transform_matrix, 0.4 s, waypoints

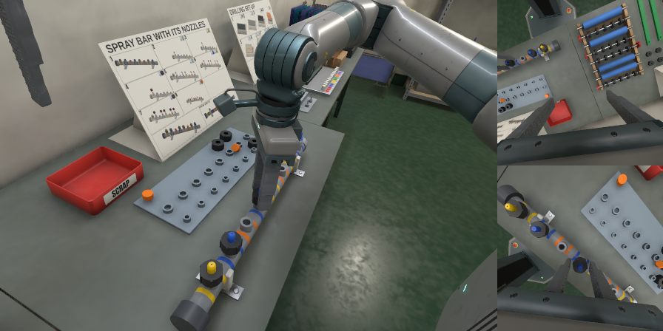R 446 -108 90, 0 0 -100, 74 -67 0, 45. L 594 221 320, 0 0 -100, 0 100 0, 128. Base. Camera 243 244 470, 45 -65 -61, -77 -63 10
right matrix: 0.673 0.740 -0.003 0.446 0.740 -0.673 0.001 -0.108 -0.001 -0.003 -1.000 0.090; gripper: 0.045
left matrix: -1.000 0.000 -0.002 0.594 0.000 1.000 0.000 0.221 0.002 0.000 -1.000 0.320; gripper: 0.128
base: 0.000 0.000 0.000

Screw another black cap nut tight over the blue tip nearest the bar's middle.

right matrix: -0.315 0.949 0.003 0.445 0.949 0.315 0.002 -0.107 0.001 0.004 -1.000 0.090
left matrix: -1.000 0.000 -0.001 0.594 0.000 1.000 0.000 0.222 0.001 0.000 -1.000 0.319
